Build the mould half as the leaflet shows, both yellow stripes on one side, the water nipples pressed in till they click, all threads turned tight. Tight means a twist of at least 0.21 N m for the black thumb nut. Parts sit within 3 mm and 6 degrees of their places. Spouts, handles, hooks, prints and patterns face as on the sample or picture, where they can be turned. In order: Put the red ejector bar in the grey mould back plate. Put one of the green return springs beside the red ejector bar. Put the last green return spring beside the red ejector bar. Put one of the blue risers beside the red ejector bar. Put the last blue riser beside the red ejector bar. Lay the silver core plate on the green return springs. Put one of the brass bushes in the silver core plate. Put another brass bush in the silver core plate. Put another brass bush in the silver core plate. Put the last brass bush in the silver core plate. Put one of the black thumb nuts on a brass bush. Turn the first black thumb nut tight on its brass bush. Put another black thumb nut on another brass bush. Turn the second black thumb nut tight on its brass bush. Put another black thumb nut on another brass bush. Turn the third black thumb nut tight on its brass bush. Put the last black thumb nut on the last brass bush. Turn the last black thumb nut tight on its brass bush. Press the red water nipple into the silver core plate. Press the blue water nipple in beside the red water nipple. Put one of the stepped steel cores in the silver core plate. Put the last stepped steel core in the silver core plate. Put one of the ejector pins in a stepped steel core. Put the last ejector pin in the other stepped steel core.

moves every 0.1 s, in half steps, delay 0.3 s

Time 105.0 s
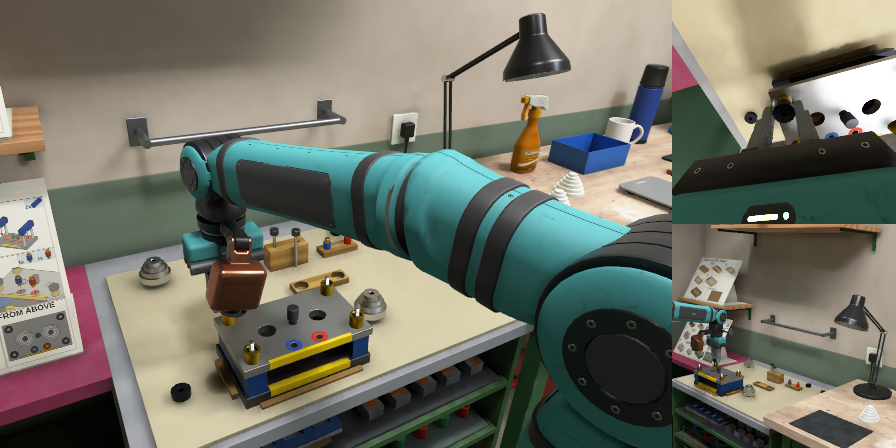C527 R461623415500600500589500545029

R501498498500630500500
R501498498500632500500
R501498498500632500500
R501498498500632500500
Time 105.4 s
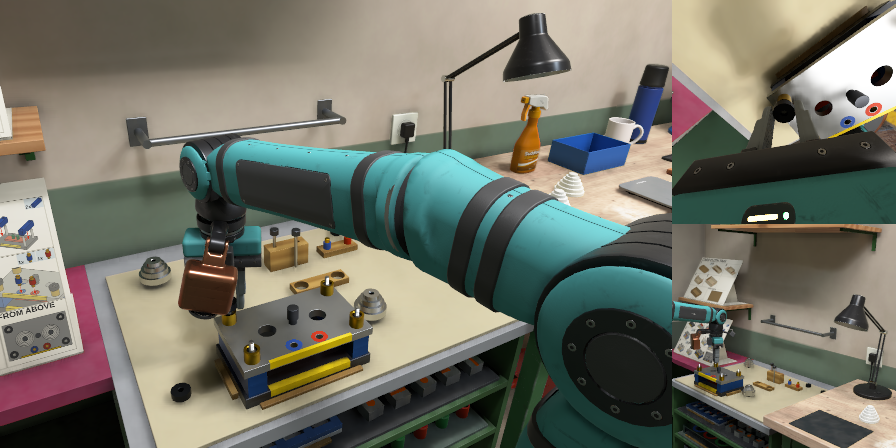C527 R461623415500600500600500492029

R501498498500630500500
R500498500500630500500
R500498500500632500500
R500498500500632500500
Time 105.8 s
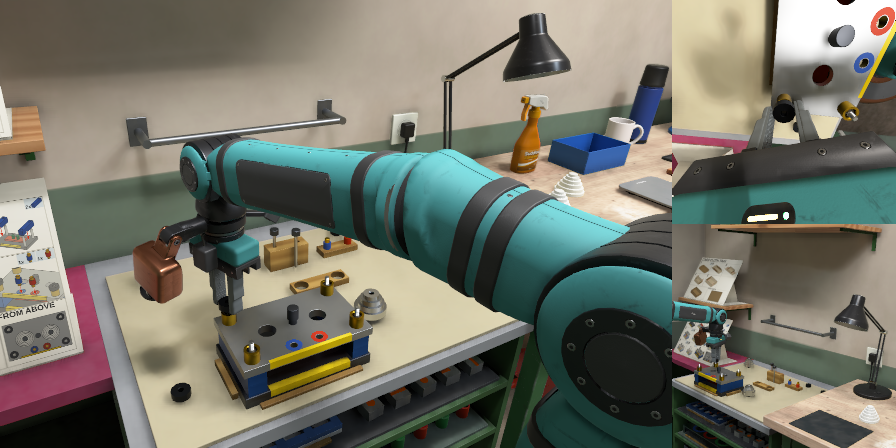C527 R461623415500600500561500421029

R500498500500632500500
R500498500500632500500
R500498500500632500500
R502498501500632500500
